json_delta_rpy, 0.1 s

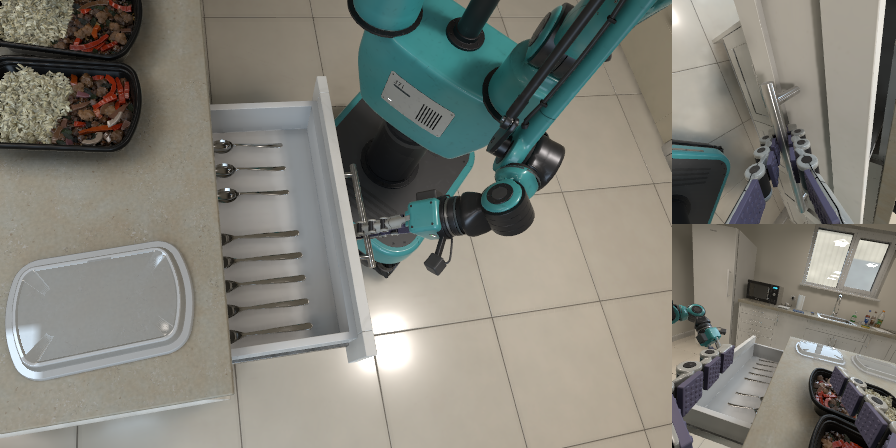R 473 -335 300, 58 81 -7, 81 -58 -1, 116. L 499 78 30, 37 -62 -69, 50 -50 71, 10. Camera 832 99 800, -38 -8 -92, -57 80 17

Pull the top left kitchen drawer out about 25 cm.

{"right": {"position": {"x": -0.1, "y": -0.1, "z": 0.0}}, "left": {"position": {"x": 0.0, "y": -0.1, "z": 0.0}, "grip": 0.28}}
